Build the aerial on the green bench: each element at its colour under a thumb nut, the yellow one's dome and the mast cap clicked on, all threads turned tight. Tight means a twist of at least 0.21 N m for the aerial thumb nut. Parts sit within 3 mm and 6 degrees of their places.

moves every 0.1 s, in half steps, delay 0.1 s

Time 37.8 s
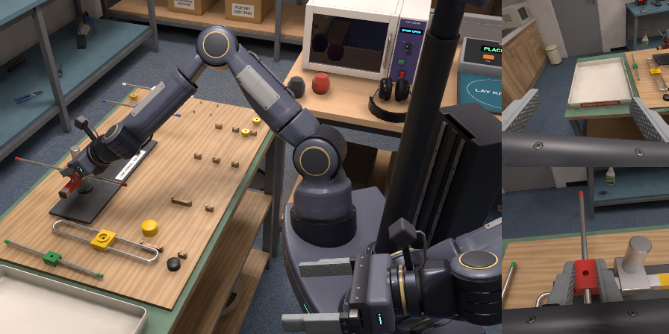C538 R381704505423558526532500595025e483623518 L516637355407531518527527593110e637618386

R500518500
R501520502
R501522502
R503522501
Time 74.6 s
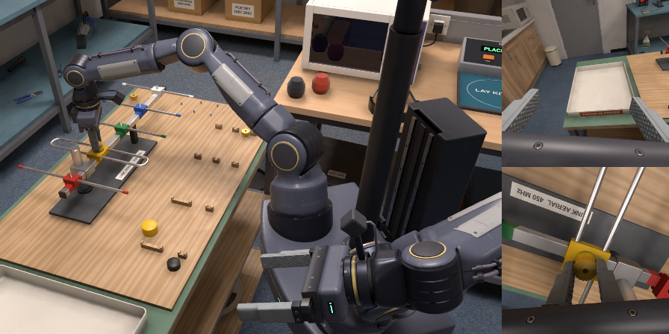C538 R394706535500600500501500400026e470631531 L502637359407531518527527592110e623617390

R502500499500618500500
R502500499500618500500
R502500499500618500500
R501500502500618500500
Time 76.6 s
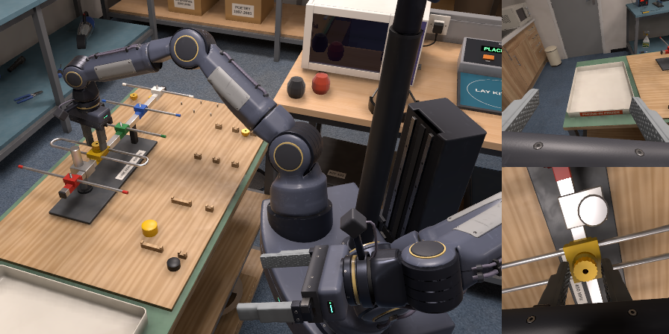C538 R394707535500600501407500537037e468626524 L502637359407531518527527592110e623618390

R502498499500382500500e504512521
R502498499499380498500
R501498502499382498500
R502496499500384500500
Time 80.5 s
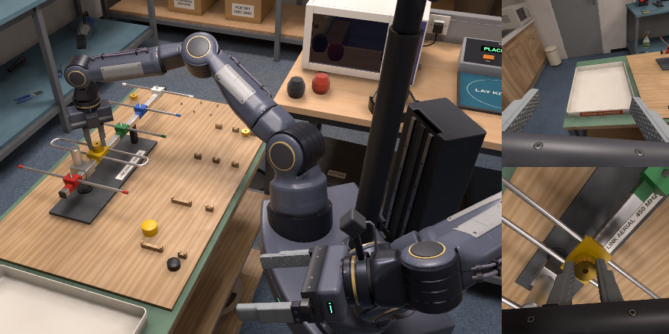C538 R394707535500600500597500523025e472636537 L502637359407531518527527592110e623618390

R504498499500620500500
R504498499500618500500e496492493
R504498499499618498500
R503498501499620498500
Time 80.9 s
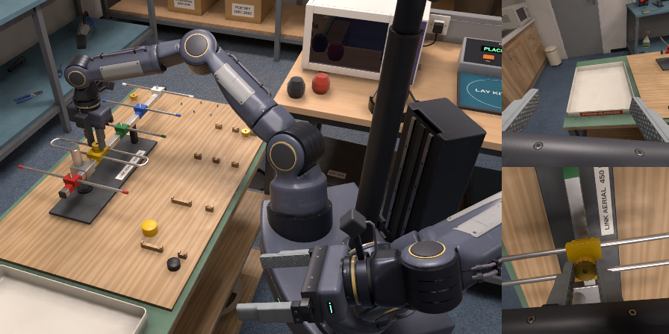C538 R394707535499600500588500452025e471634535 L502637359407531518527527592110e623618390

R503498501499618498500
R503498501500620500500
R503498501500620500500
R503498501500616500500e496492491
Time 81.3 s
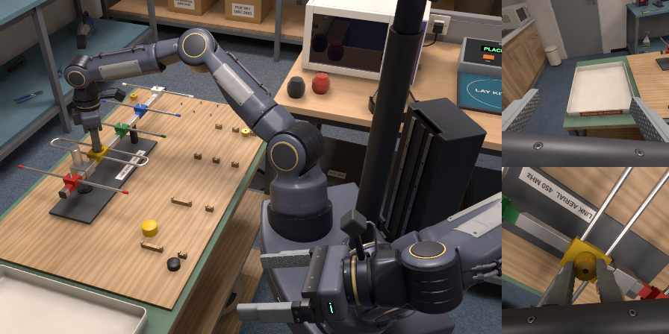C538 R394707535499600500512500401025e471631531 L502637359407531518527527593110e623618390

R503498501500616500500
R504498502500616500500
R504498502500616500500
R504498502500618500500
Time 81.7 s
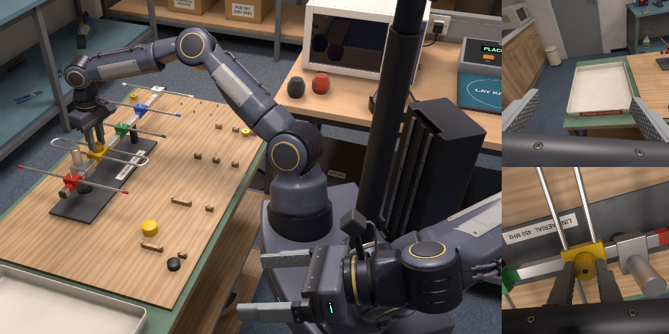C538 R394707535499600500435500424025e470629529 L502637359407531518527527593110e623618390

R504498502500620500500e497492488
R504498502500620500500
R504498502500618500500
R504498502500618500500
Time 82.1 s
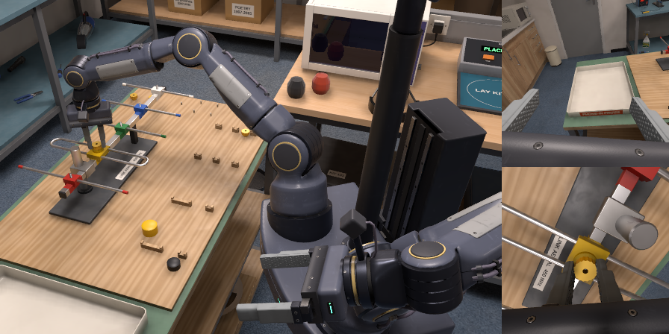C538 R394707535500600500400500498025e469627526 L502637359407531518527527593110e623618390

R504498502500616500500
R506498501500618500500e494494487
R506498501500612500512
R506498501500578500500
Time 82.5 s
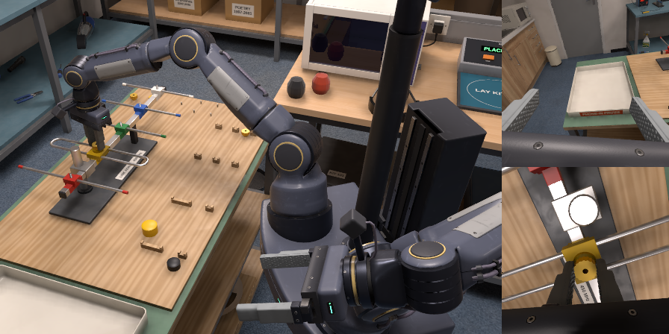C538 R394707535500600500431500572025e468625522 L501637359407531518527527593110e623618390

R506498501500534500500
R503498501500512500500
R501500497500498500500
R501500497500458500500
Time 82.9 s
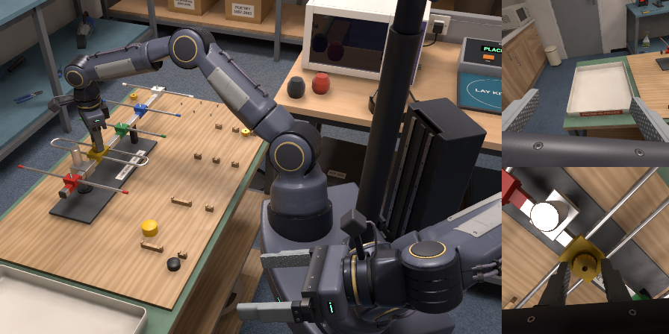C538 R394707536500600500451500587037e468625522 L502637359407531518527527592110e623618390

R502498499500412500500
R503498501500388500500
R502498499500382500500e504512521
R502498499500382500500
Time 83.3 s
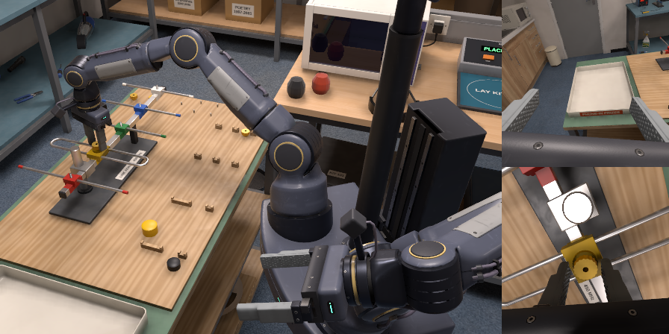C538 R394707536500600500415500553037e468626523 L502637359407531519527527592110e623618390

R503498501500382500500
R502498499500384500500
R502498499500384500500
R500498500500382500500e505512518
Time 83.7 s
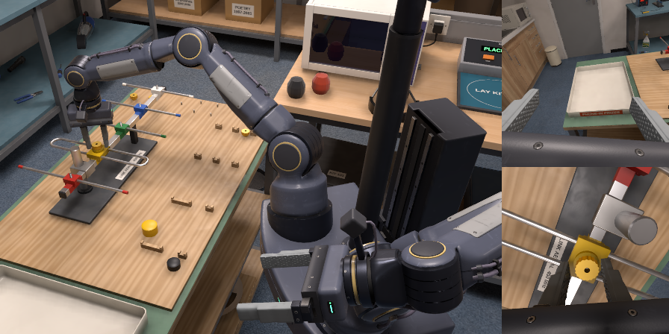C538 R394707535500600500404500473037e469627527 L502637359407531518527527592110e623618390

R502498499500382500500
R502498499500384500500
R502498499500384500500
R503498501500382500500
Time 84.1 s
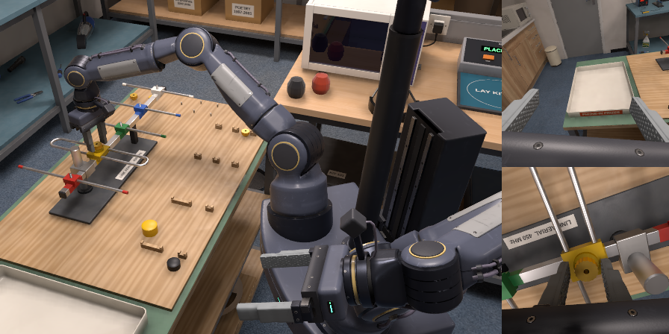C538 R394707535500600500465500406037e470630531 L502637359407531518527527592110e623618390

R502498499500382500500e504516517
R502498499500382500500
R503498501500384500500
R502498499500384500500
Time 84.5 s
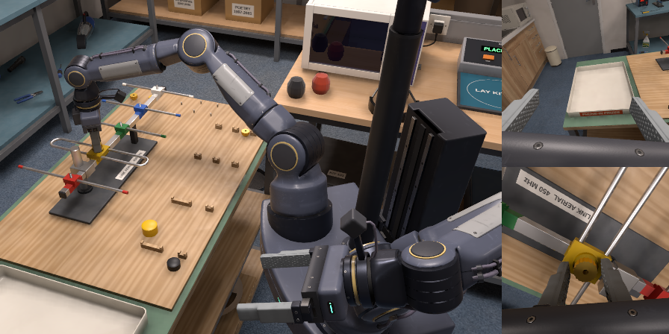C538 R394707536500600500547500412037e471633534 L502637359407531518527527592110e623618390

R502498499500384500500
R502498499500382500500e503516515
R502498499500384500500
R502498499500384500500
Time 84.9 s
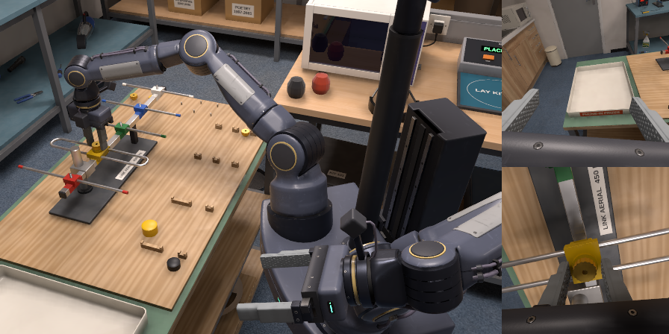C538 R394707535500600500597500475037e471636536 L502637359407531518527527592110e623618390

R502498499500382500500
R502498499500380500500
R502498499500384500500e503516512
R502498499498384501500
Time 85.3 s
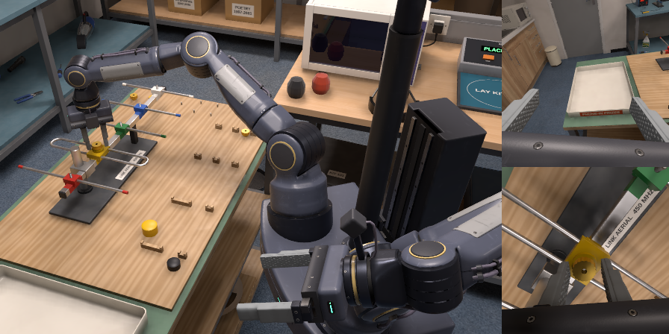C538 R394707535501600500589499546037e471637537 L502637359407531518527527592110e623618390

R503500501498390501478
R502498499500422500500
R502498499500456500500
R502498499500484500500
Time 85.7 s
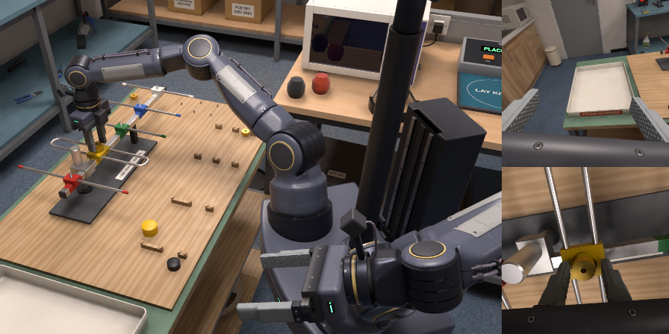C538 R394707535501600500533500595028e472640539 L502637359407531518527527592110e623618390

hold
R503498501
hold
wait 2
R503498501500546500500
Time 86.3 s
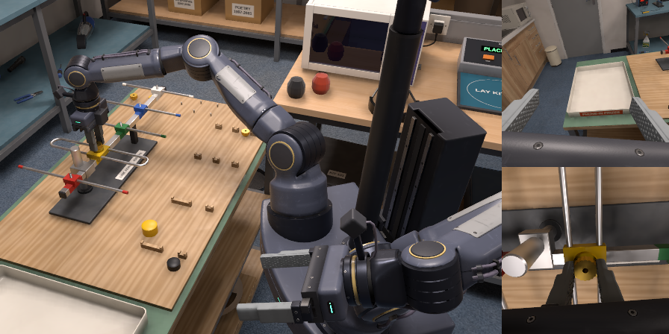C538 R394707535500600500529500596026e472640539 L502637359407531518527527592110e623618390

R503498501500592500500
R503498501501616502500e499490496
R503498501503620501500
R504498502502620499500
